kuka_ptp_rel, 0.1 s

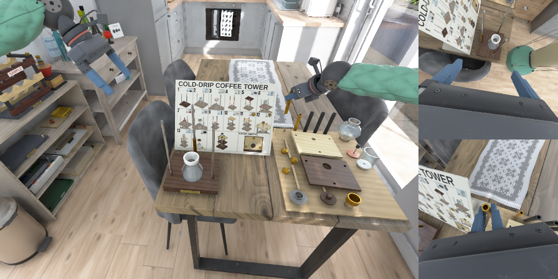R joints 101 69 -109 109 70 -38 29, 848 -402 230, 66 25 -71, 36 -93 0, 13. L joints 90 55 -76 105 118 -83 -49, 736 203 379, -10 -52 -85, -98 19 1, 110. Torso joints 641. Base. Camera 147 -9 648, 75 -7 -66, -9 -100 0

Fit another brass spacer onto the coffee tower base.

R: PTP_REL {A1 1.26, A2 0.75, A3 0.70, A4 2.13, A5 -0.66, A6 -2.39, A7 2.16}
R: GRIP(9.2)
L: PTP_REL {A1 -0.13, A2 0.01, A3 -0.05, A4 0.02, A5 -0.09, A6 0.11, A7 -0.07}
SET_torso({t1 1.9})
